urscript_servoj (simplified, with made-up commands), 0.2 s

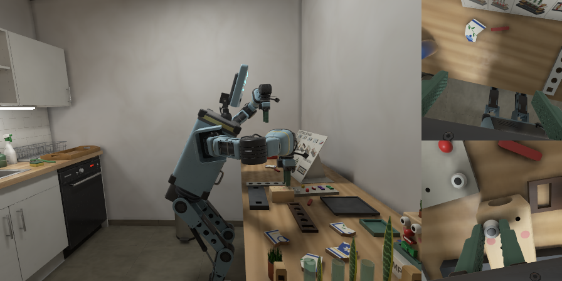R joints 125 64 -95 125 93 -89 57, 413 -282 82, 0 0 -100, 7 -100 0, 21. L joints 150 44 -76 108 126 -115 74, 378 210 354, 0 0 -100, 0 -100 0, 110. Torso joints 393. Base. Camera 187 -1363 451, -12 98 -14, 99 11 -5
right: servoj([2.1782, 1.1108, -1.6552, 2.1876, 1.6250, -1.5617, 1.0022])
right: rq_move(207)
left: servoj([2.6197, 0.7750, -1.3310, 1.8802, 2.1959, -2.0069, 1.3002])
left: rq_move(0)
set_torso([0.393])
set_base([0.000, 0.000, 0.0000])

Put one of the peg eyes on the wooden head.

right: servoj([2.1660, 1.1105, -1.6603, 2.1869, 1.6113, -1.5520, 1.0026])
right: rq_move(255)
left: servoj([2.6191, 0.7739, -1.3315, 1.8787, 2.1951, -2.0069, 1.2995])
